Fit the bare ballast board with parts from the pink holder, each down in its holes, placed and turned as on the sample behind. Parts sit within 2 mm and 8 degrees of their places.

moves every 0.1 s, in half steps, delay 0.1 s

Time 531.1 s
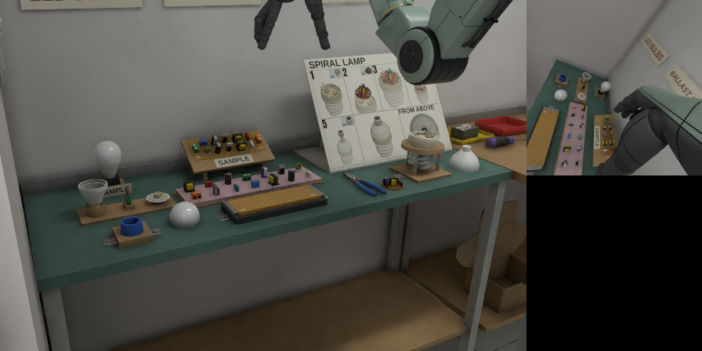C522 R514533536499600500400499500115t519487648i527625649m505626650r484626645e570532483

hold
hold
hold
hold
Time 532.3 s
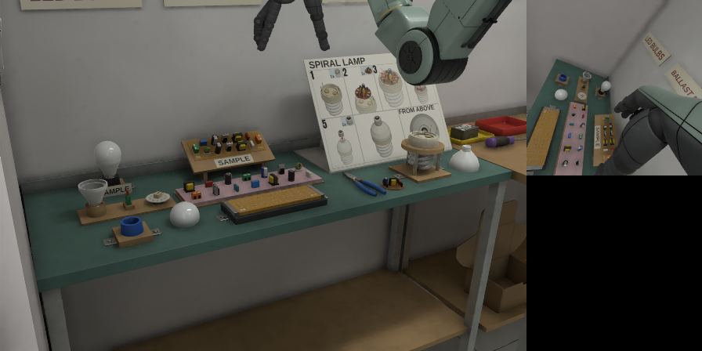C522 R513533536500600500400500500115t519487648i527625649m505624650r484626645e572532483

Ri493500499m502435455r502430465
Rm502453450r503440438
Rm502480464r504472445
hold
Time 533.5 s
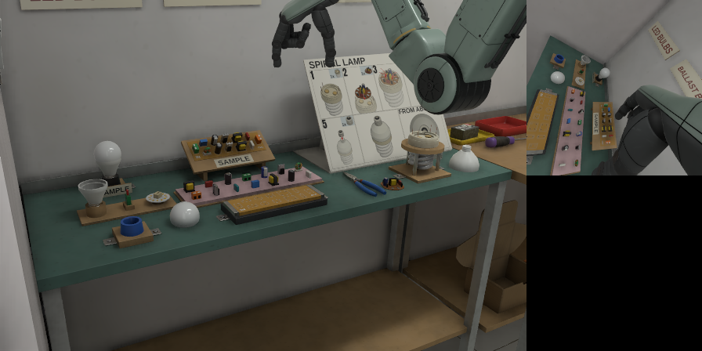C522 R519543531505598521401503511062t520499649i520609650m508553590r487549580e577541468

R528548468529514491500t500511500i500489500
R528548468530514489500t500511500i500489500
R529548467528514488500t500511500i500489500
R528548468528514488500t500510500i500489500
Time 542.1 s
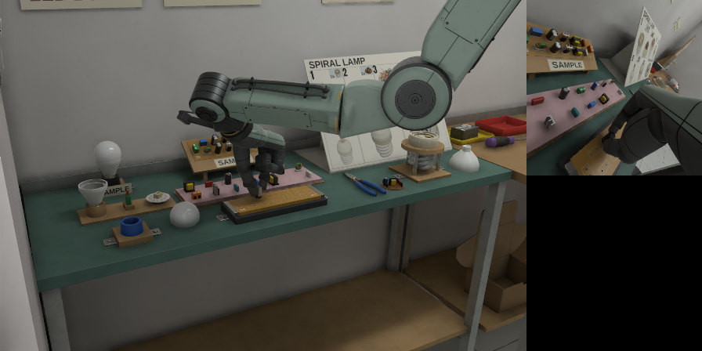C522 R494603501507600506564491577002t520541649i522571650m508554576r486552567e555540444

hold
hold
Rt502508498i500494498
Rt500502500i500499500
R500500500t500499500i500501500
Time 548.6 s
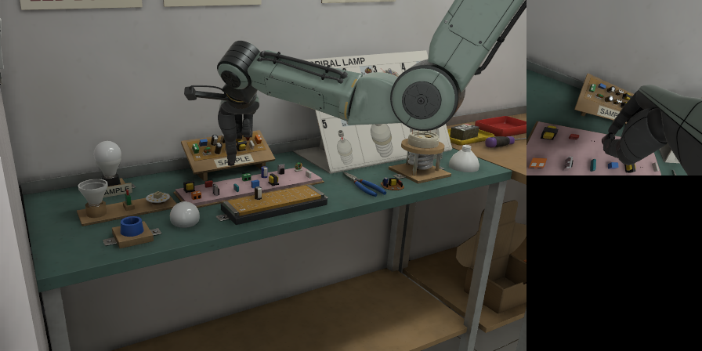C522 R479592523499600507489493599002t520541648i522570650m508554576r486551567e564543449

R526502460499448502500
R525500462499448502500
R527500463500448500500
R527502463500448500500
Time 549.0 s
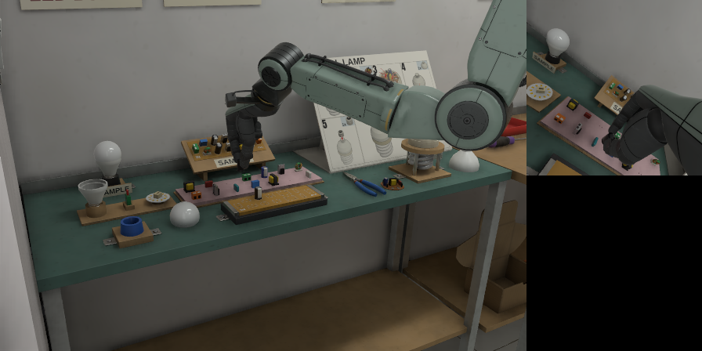C522 R485592514496600506451493587002t520541648i522570650m508554576r486551567e579548442

R526502460498448499500
R526502460498448499500
R525502462497446500500
R524502463497446500500
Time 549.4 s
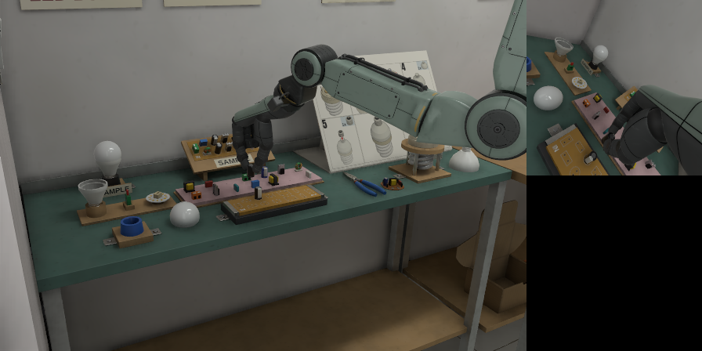C522 R491593505494600504420493560002t520541648i522570650m508554576r486551567e589550437

R525504466498448499500
R522512469498456499500
R517522473498464499500
R510538483498480499500
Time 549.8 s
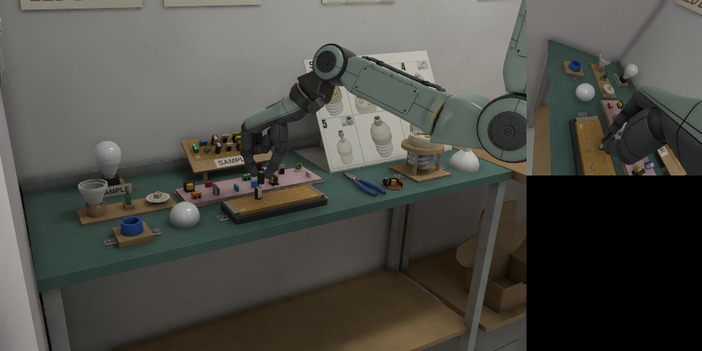C522 R497594497493600501403493522002t520541648i522570650m508554576r486551567e593550435

R505546494
R501530498
R500510500500500500500
hold
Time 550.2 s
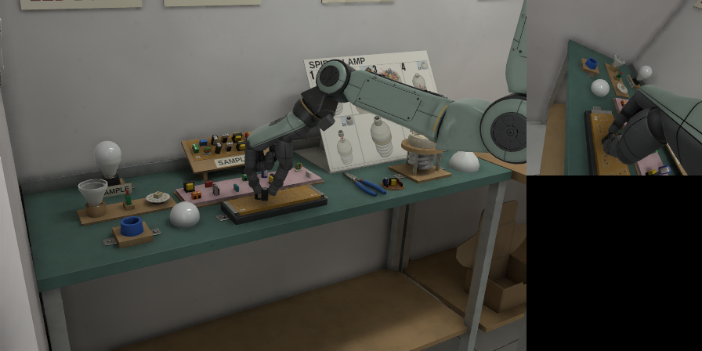C522 R498601495493600500402493517002t520541648i522570650m508554576r486551567e593550434

hold
R500500503498514499500
R500500503497526498500t503511497r500501500
R499500502497520498500
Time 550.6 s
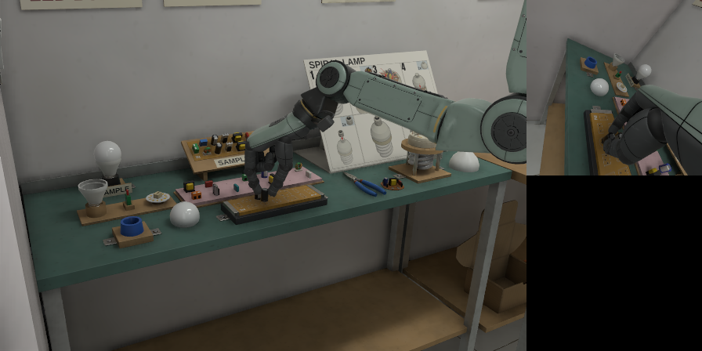C522 R498602496494600500403494524002t520541648i522571650m508554576r486551567e594550433

R498502499
R500506500
R500508500
R500506500
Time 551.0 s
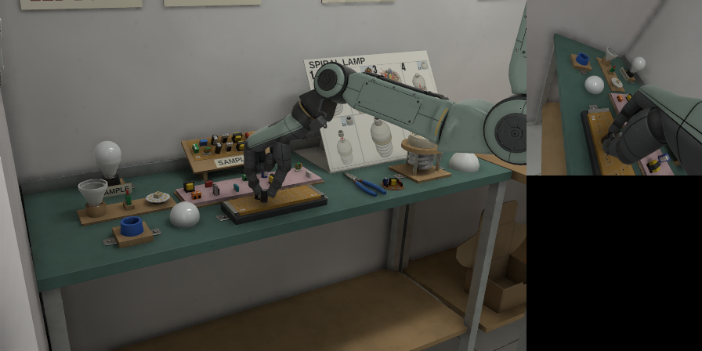C522 R498602495495600499405495530002t521541649i522571650m508554576r486552567e594550433

R500506500
hold
hold
hold
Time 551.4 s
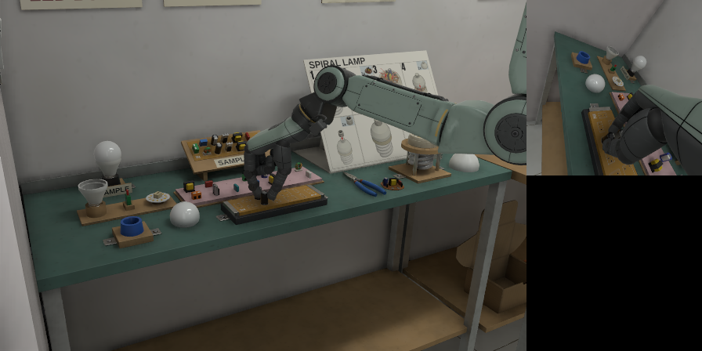C522 R498603495495600499405495530002t521541649i522571650m508554576r486552567e594550433

Rt500505499i500495499
Rt499500500i500499500
Rt500499500i500501500
hold
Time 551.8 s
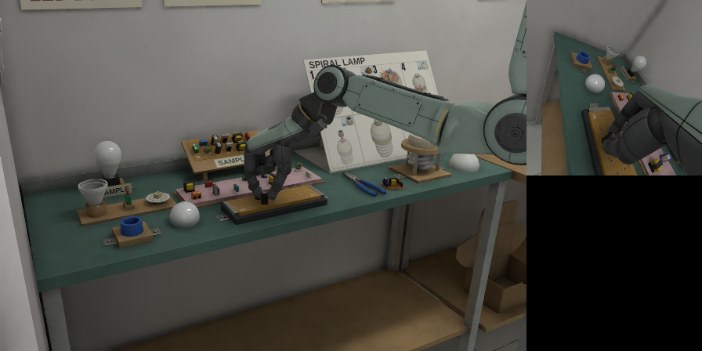C522 R498603496495600499405495530003t521540649i521571650m508554576r486552567e594550433

Rt501499500i500501500
Ri500501500
Rt500495500i499505500m500500501r500500501
Rt499495500i499506500m500501504r500498505
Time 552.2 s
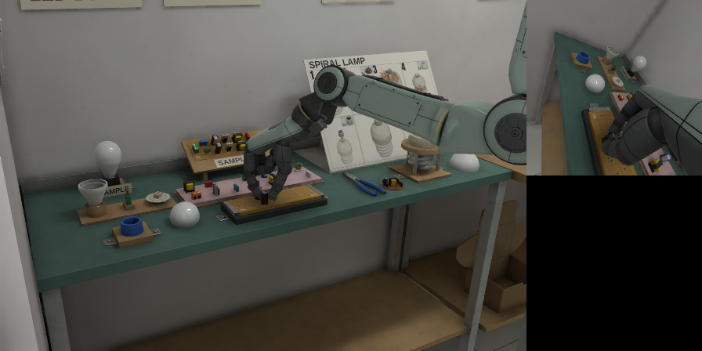C522 R498603496495600499405495530005t521539649i521573650m508554576r486552567e594550433

Ri499504500m500500506r500499506
Rm500499509r500499506
Rt499500500r500499506
Rm500501504r500498505
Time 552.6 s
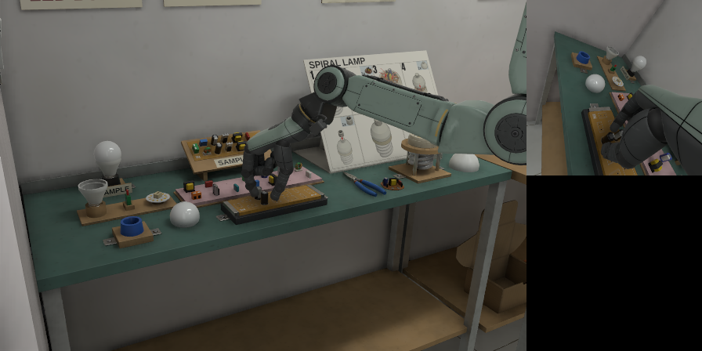C522 R498603496495600499405495530012t520534649i520578650m508553582r486551573e594550433

Rm500500503r500498505
hold
hold
R500478500t500498500i500502500m500500502
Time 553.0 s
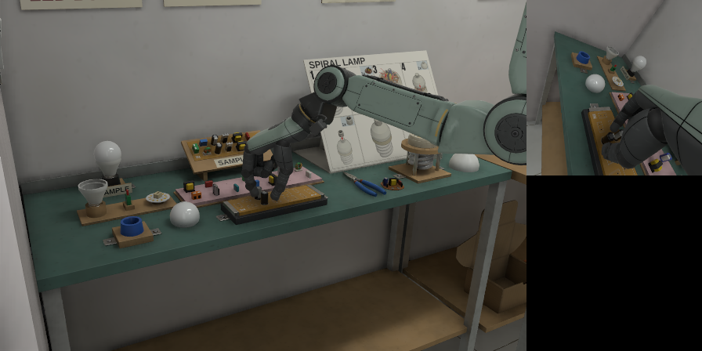C522 R498603496495600499405495530012t520534649i520578650m508553588r487548579e594550433

R496460502500496500500
R470472518502478501500
R443492535502460501500
R428500545500452500500
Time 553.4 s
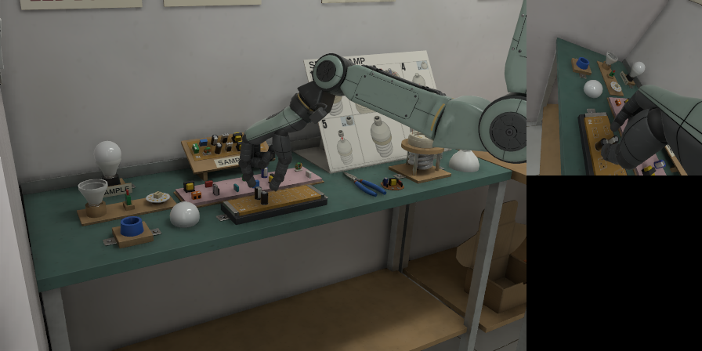C522 R495598497494600500403494522014t519532649i520580650m508553590r487548580e591550436

R427500546500450500500
R436500540500452503500
R445498532500458503500
R449500530500462503500
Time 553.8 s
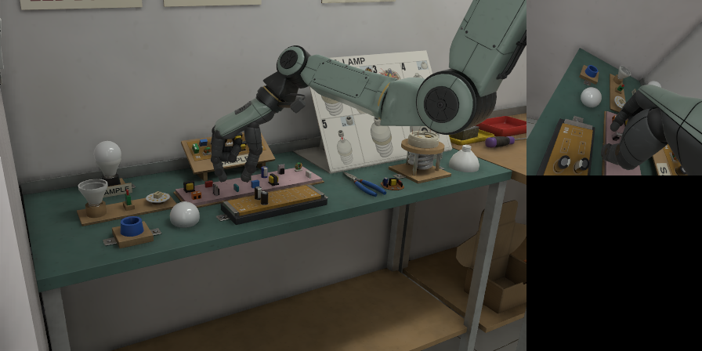C522 R480598507494600498401494485015t519532649i520580650m508553590r487548580e573544456

R460512525502470501500
R473526517502482501500
R487522508
R497508500500498500500
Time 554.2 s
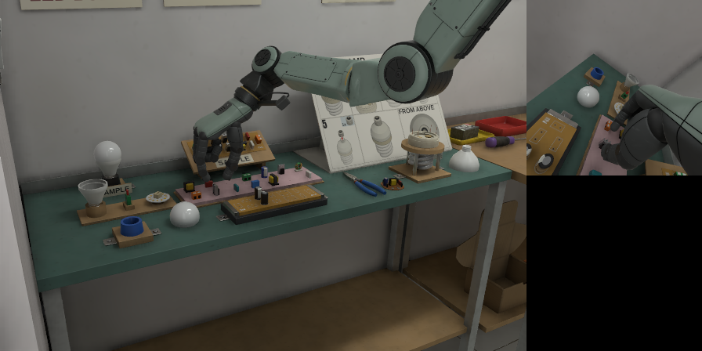C522 R470601512494600497407493463015t519532649i520580650m508553590r487548580e560535469

hold
hold
R499514502t500502500i500497500
R499526502t500506500i500494500
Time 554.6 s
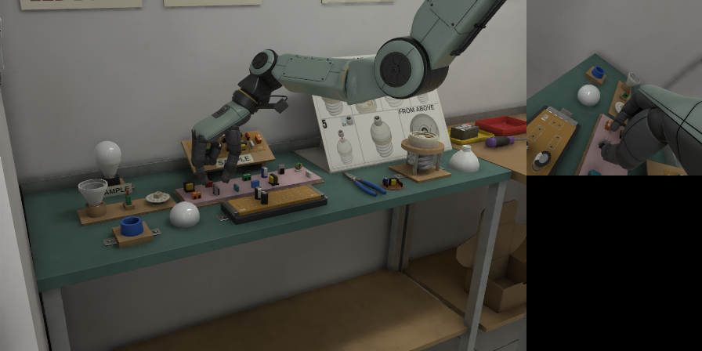C522 R470602512494600497408493462015t519532649i520580650m508553590r487548580e559534470

R500518500t500506500i501493500
Rt500506500
R500498500t500504499i501495499m500499499r500500499
Rt500502500i500499500m500499500r500501500
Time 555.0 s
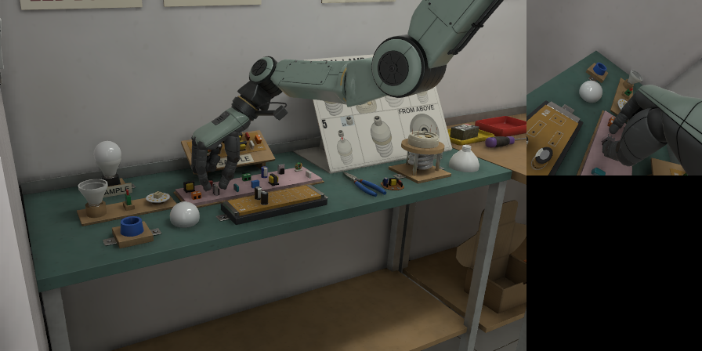C522 R470606512494600497408493462005t520538649i521573651m508553590r487548580e559534470

Rt500501500i500498500r500501500
Rt500503500i500496500r500500501
Rt500505500i501494500
Rt500505500i501494500
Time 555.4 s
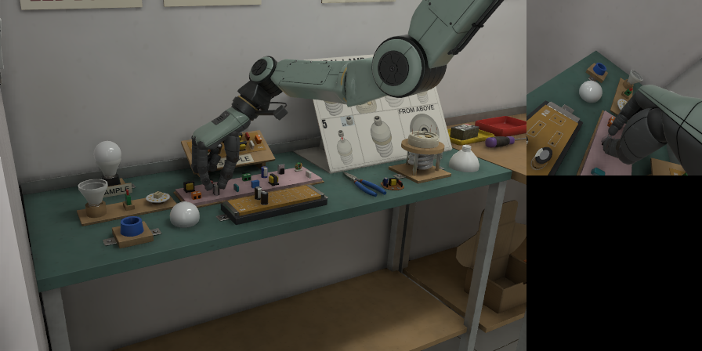C522 R470606512494600497408493462000t520542649i522569650m508552590r487549580e559534470

Rt500504500i501495500
Rt500503499i500496499r500500499
Rt501506498i501493497m500500497r500500497
Rt501510496i502490495m500499496r500500496
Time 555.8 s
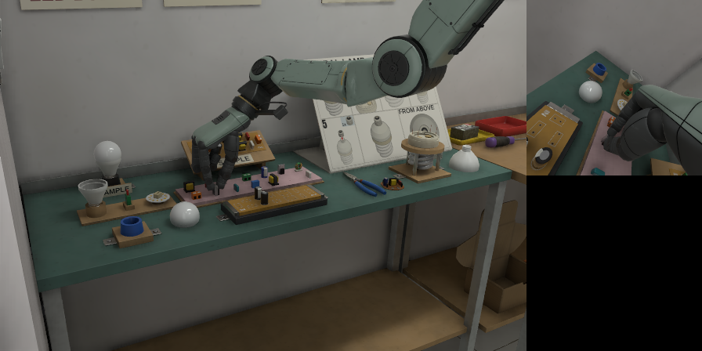C522 R470605512494600497408493462000t520544649i522566651m508552589r487548580e559534470

Ri502491496
Rt501511497i502490497m500500496r500500496
Ri501490497m500500496
R500500500m500500496r500500497
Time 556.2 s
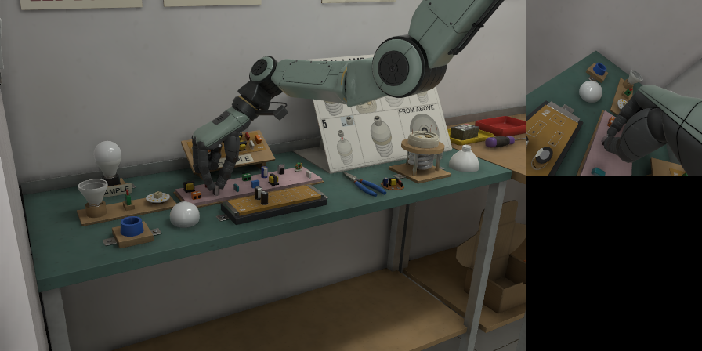C522 R470606512494600497408493462000t520545648i523566650m508552584r487549575e559534470

Rm500500496r500501497
R500498500
R500490500m500500496r500501497
R500476500
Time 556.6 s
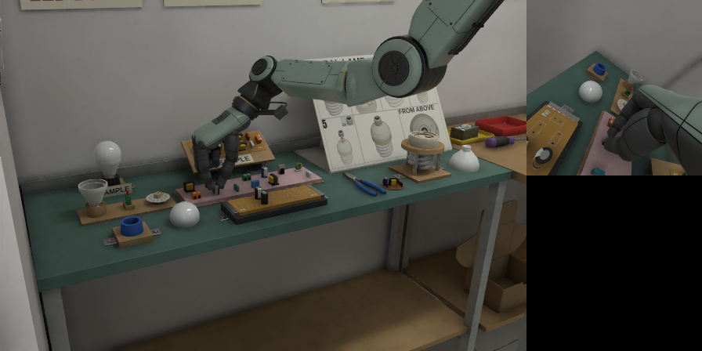C522 R470605512494600497408493462000t519545649i522566650m508552580r487550571e559534470

R506454499500502500500m500501497r500501497
R512440497500508500500
R521456495500528500500
R527480493500548500500m500502499r500501499
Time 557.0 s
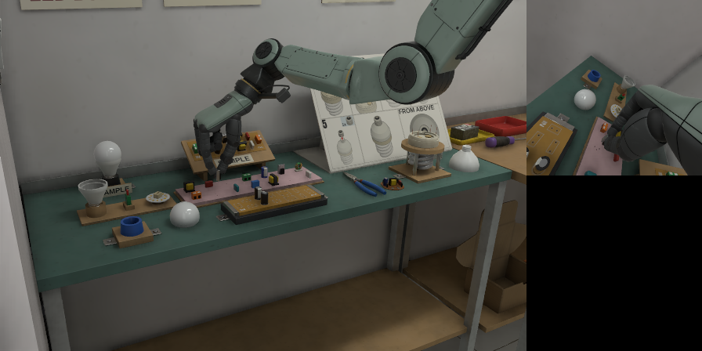C522 R472594512493600498404493472000t519545649i522566650m508553576r487551568e564538465

R534494490500556500500
R539500491500558500500
R539502491500558500500
R539500491500558500500
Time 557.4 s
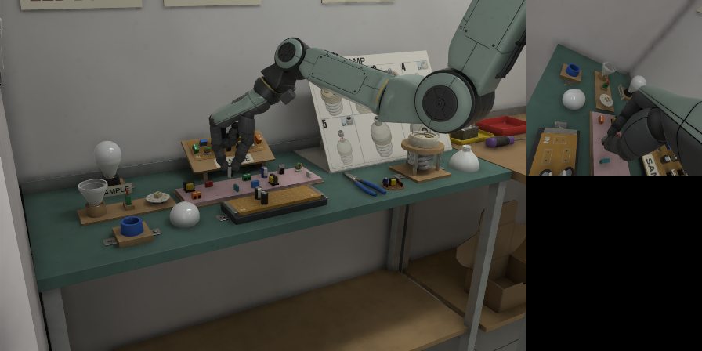C522 R480594510493600500401493510000t519545649i522566650m508554576r486551568e574544454

R539500491500558500500
R537502490501558498500
R536502491501556498500
R536500491500556500500
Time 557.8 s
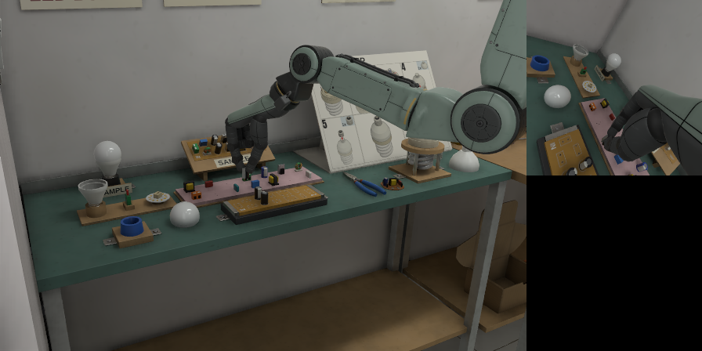C522 R488594508494600503415493552000t519545649i522566650m508554576r486551568e584549442

R536502491500556500500
R536502491500554497500
R532504493500554497500
R526508494501554498500
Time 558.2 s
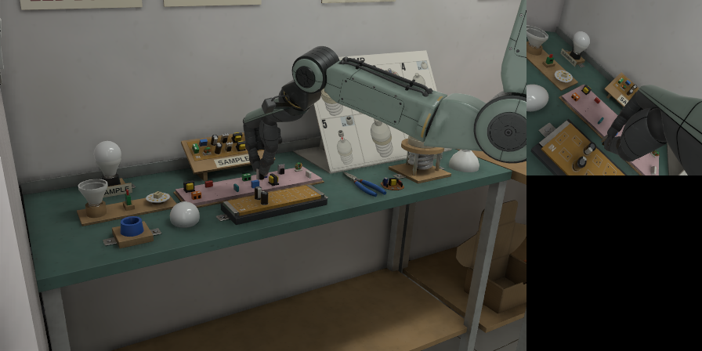C522 R496593507495600505444494583000t519545649i522566650m508554576r486551568e591550435

R519526494501536498500
R514544495500514497500
R508536499
R504514501
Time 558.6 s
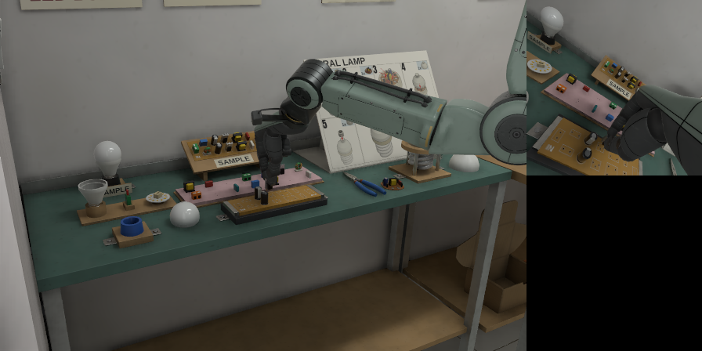C522 R500600506497600505464494593000t519545649i522566650m508554576r486551568e592550434

hold
hold
R500502497
R498504499498500499500
R498504499
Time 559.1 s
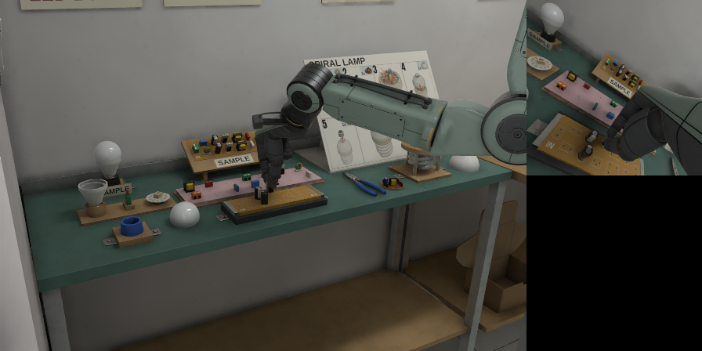C522 R501601506497600506464494593000t519545649i522566650m508554576r486551568e592550434

R500502500
R500504500
R500506500
R500506500
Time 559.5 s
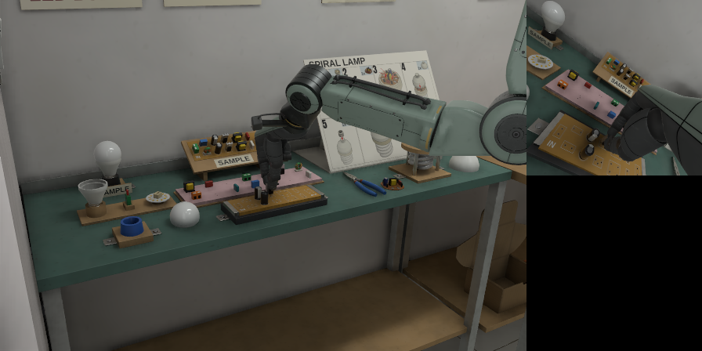C522 R500602506498600505464495593000t519545649i522566650m508554576r486551568e592550434

R500506500
hold
hold
hold
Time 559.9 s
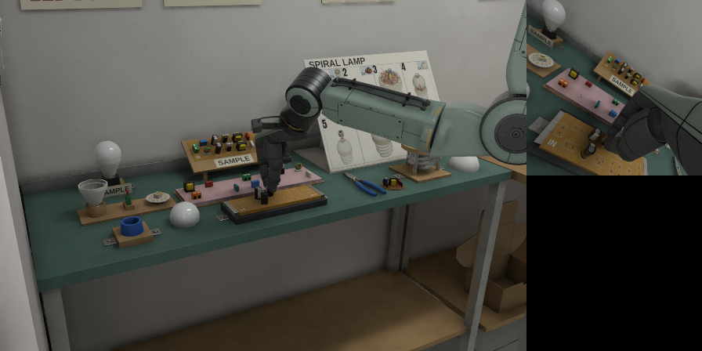C522 R500603506498600505464495593000t519545649i522566650m508554576r486551568e592550434

Rt501505499i501495499
Rt501500500i500499500
Rt500499500i500501500
hold
Rt500499500i500501500
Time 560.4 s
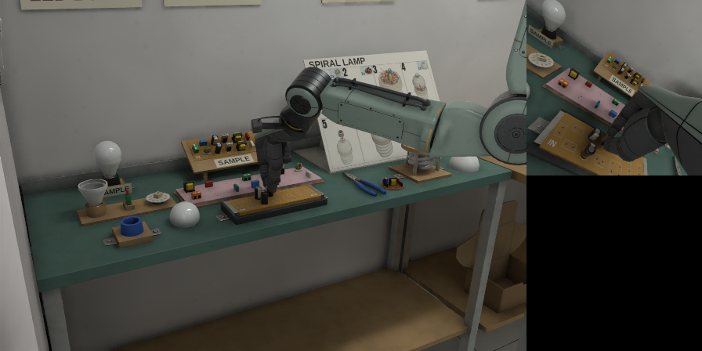C522 R500603506498600505464495593000t519543649i522567651m508554576r486551568e592550434

Ri500501500
Rt500495499i499505499m500500501r500500501
Rt500491499i499509499m500501504r500498505
Rt500490500i498511500m500498508r500499506
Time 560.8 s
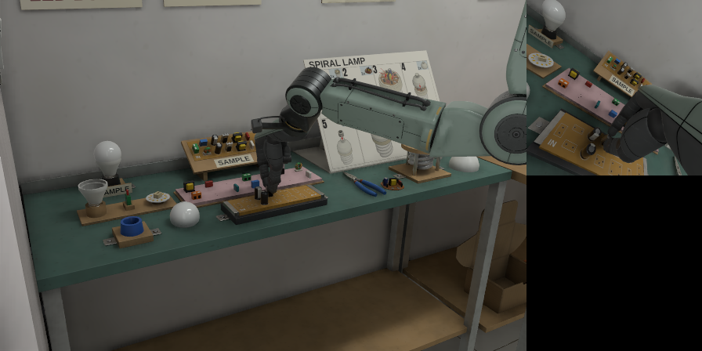C522 R500603506498600505464495593001t519542649i522568650m508555576r486551568e592550434

Rt500494500m500498510r500499506
Rr500499506
Ri500501500m500500503r500499505
Rm499500503r500499504
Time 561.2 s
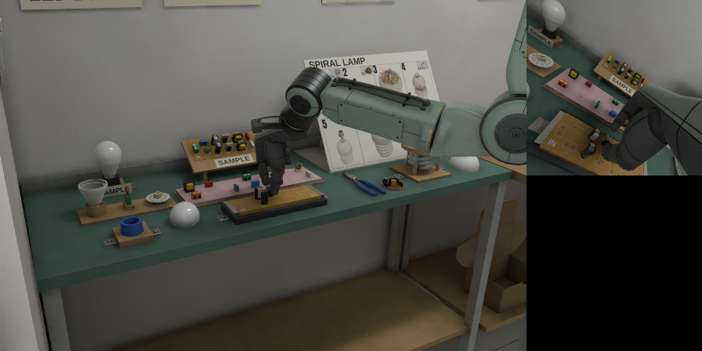C522 R500603506498600505464495593013t519533648i520579650m508552586r487550575e592550434

hold
hold
R501480498t500498501i500502500m500500501r500500501
R494462501m500500501
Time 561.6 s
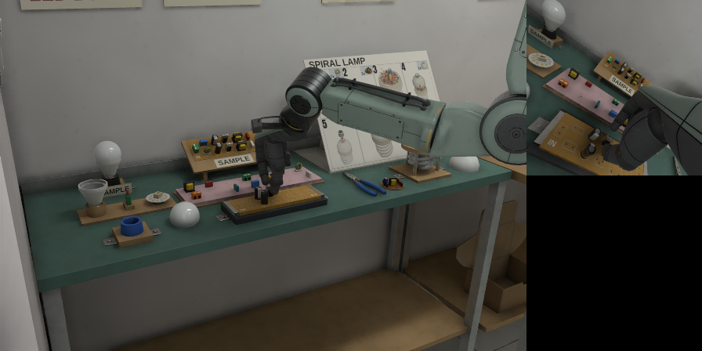C522 R501602506498600505464495593014t519533648i521580650m508552589r487549579e592550434

R463470510t500499500
R430490519500498500500
R408500525
R401500528502500501500
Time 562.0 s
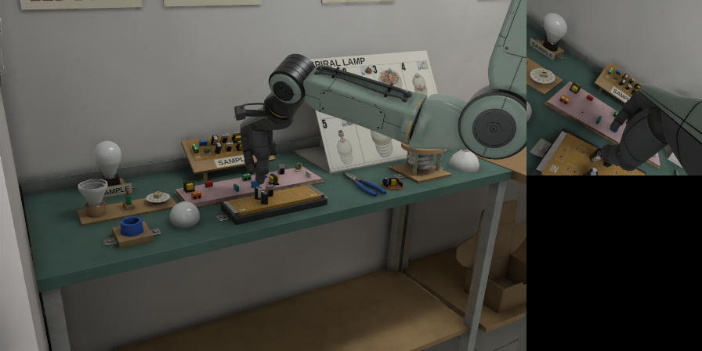C522 R490597508498600505463495593016t519531649i521581650m508552590r487549580e584549438

R400498526
R404498524502498501500
R402498526
R408504525
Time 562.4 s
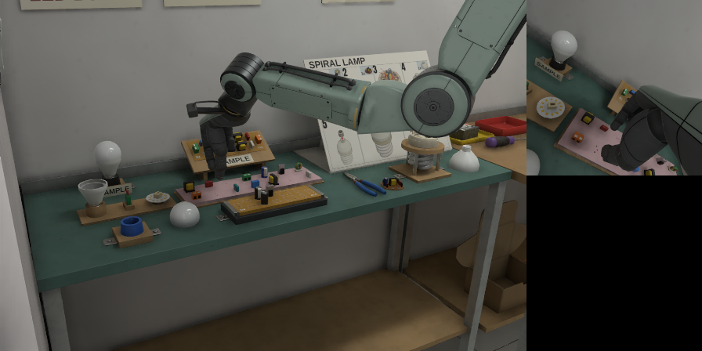C522 R468597514498600506462494592016t519531648i521581650m508552590r487549580e565543446

R433518518
R461530509
R486522502
hold
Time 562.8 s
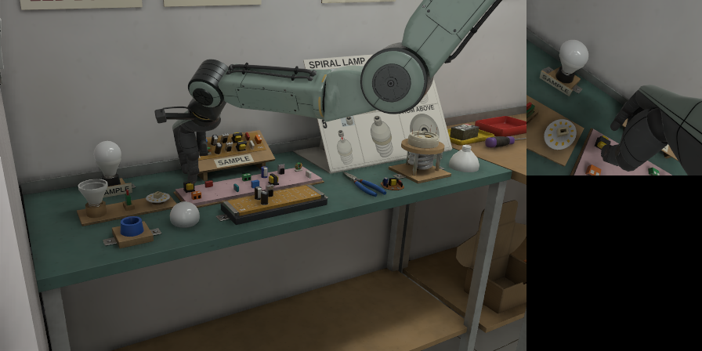C522 R455602518498600506462494592016t519531648i521581650m508552590r487549580e549535453

R503500500500500503500
hold
R500504500t500501500i500498500
R500512500t500503499i500496499r500500499
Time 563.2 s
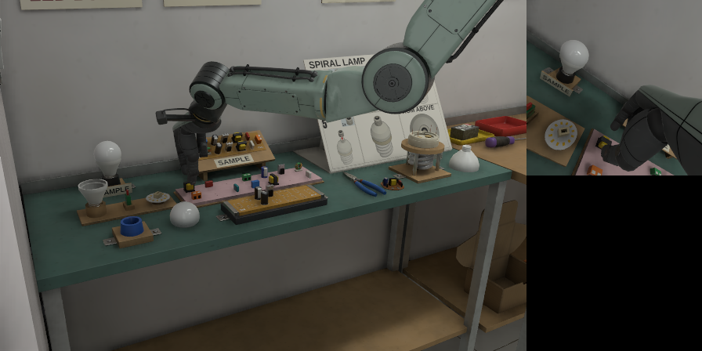C522 R455602518497600506462493592016t519532648i521581650m508552590r487549580e550536452

R500520500t501507499i501493499m500500497r500500497
R500522500t500499500i499499500m500501500r500499500
R502520501t500502500i500498500m500500499r500499500
R500512500t499498501i499503501m500500502r500500502
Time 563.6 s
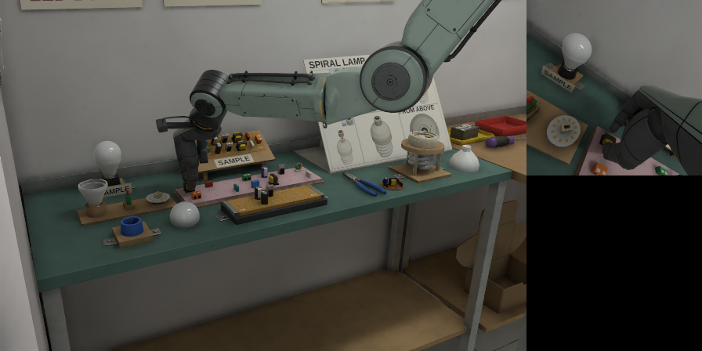C522 R455606518497600506462493592011t520535648i521577650m508553588r487548579e549535453

R500504500
hold
Rt500499500
Rt500502500i500496500
Rt501506500i501493500
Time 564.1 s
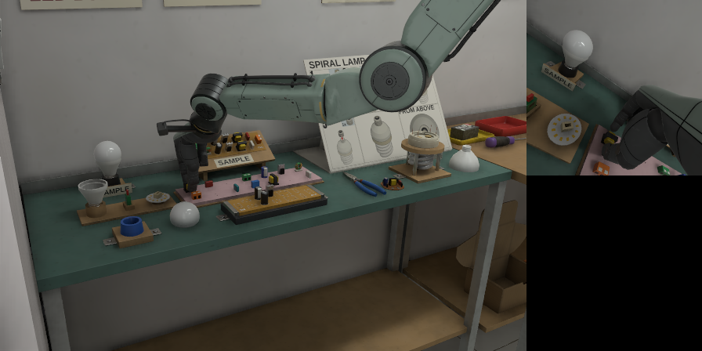C522 R455607518497600506462493592013t519534649i520579651m508552590r487548580e549535453

Ri501493500
Rt500505500i501493500
Rt500501500i500496499
Rt500505498i501493497m500500498r500500498
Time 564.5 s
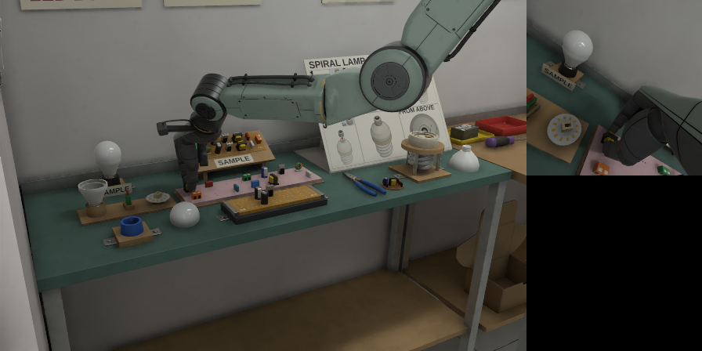C522 R455607518497600506462493592006t519537649i521573651m508552590r487548580e549535453

Rt501510497i502490496m500499496r500500496
Rt501512497i502490497
Rt501511497m500500496r500500496
Rm500500496r500500497
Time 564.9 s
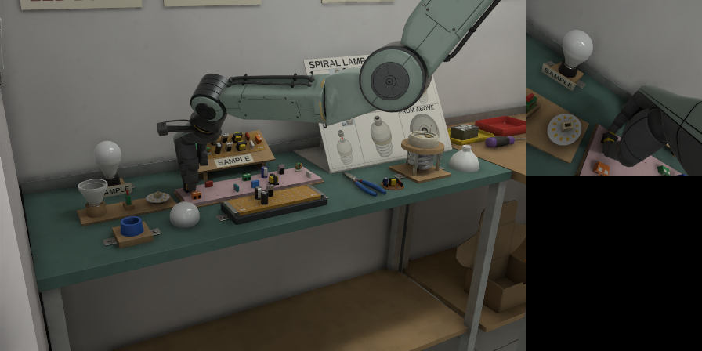C522 R455608518497600506462493592005t520538649i522572650m508552586r487548576e549535453

Rm500500496r500500497
Rm500500496r500501497
hold
R500498500m500500496r500501497
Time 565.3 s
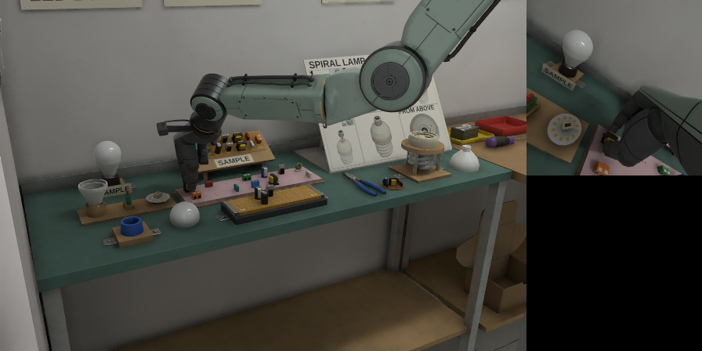C522 R455608518497600506462493592005t520538648i522572650m508552581r487549572e549535453

R500488500
R500476500m500501497r500501497
R500450500
R508432499
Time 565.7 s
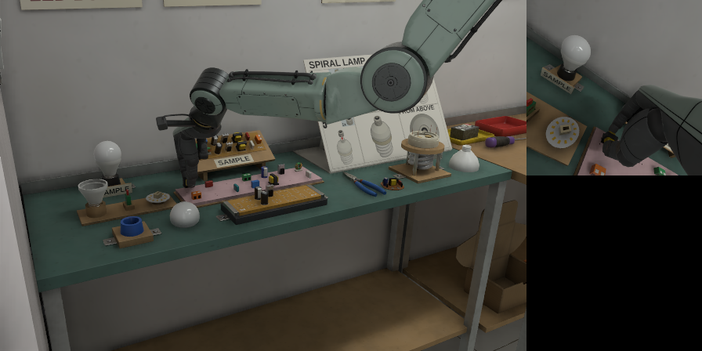C522 R455601518497600506462493592005t520538648i522572650m508553577r487550569e550536452

R539442494m500501498r500501499
R574464487
R596484483
R604494482500502500500
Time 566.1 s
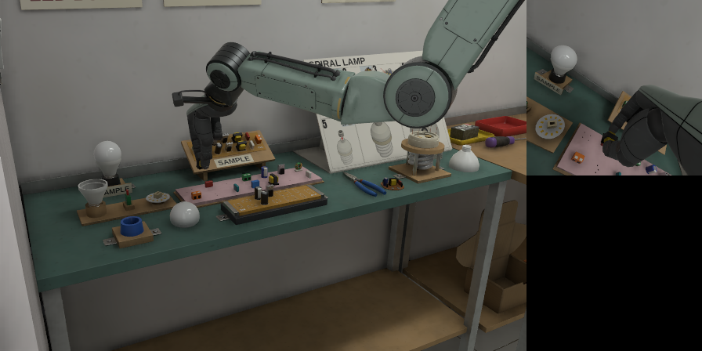C522 R466592516496600506462493592005t520538648i522572650m508554575r487551568e558541449

R606502483
R604504482
R607502481
R604504482501502498500
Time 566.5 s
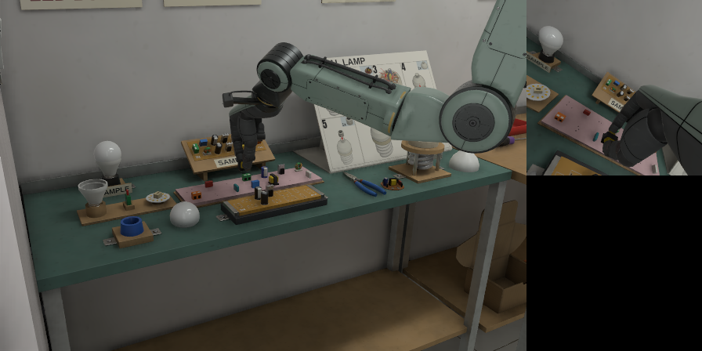C522 R489592512496600506463492593005t520538648i522572650m508554575r487551568e579548441

R593516483
R577530486
R545546493
R514552498
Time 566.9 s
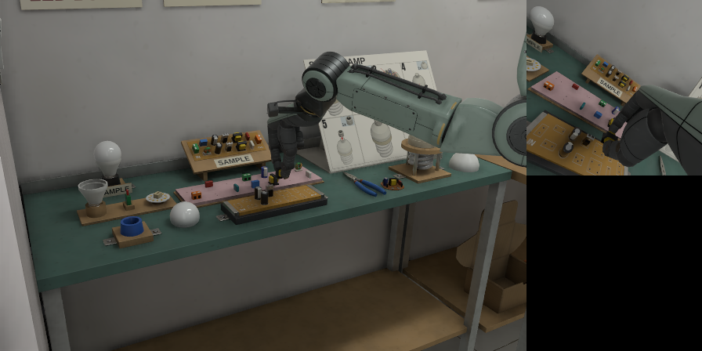C522 R508597509496600507464492593005t520538648i522572650m508554575r487551568e596550432

R502536501
hold
hold
hold
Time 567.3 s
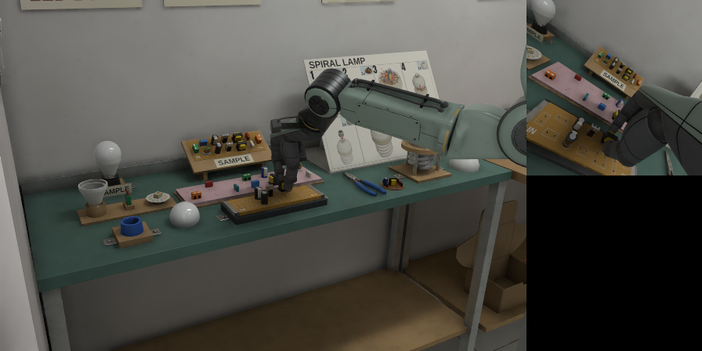C522 R509603509497600507464492593005t520538648i522572650m508554575r487551568e597550430

Rt502510497i501490497
hold
R499502502496500499500
hold
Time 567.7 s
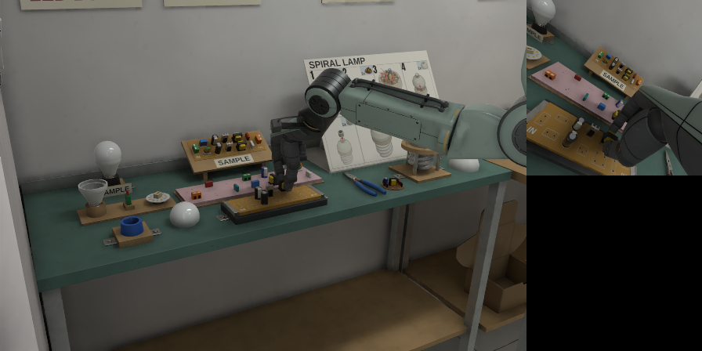C522 R509603509497600506464493593005t520538648i521572650m508554575r487551568e597550431

R500502500498500499500
R500502500498500499500
R500504500
R500504500
